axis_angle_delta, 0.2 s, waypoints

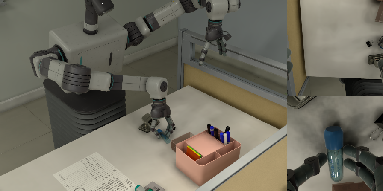R 564 53 771, 22 -7 -97, 25 97 -1, 24, tips 0 -20 145, 12 20 147, -12 20 147. L 595 327 1080, 0 0 -100, 0 -100 0, 126, tips 0 75 145, 12 -74 147, -12 -74 147. Camera 1560 -888 1797, -66 55 -51, 65 76 -2

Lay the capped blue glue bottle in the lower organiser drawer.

right position: 0.0 0.0 0.2; rotation: 0.77 0.62 0.16 0.4; gripper: 1.5; thumb: 0.0 0.8 -0.3; index: 0.0 -0.6 -0.2; middle: 0.0 -0.6 -0.2
left position: 0.0 0.0 0.0; rotation: 0.71 -0.70 0.09 0.1
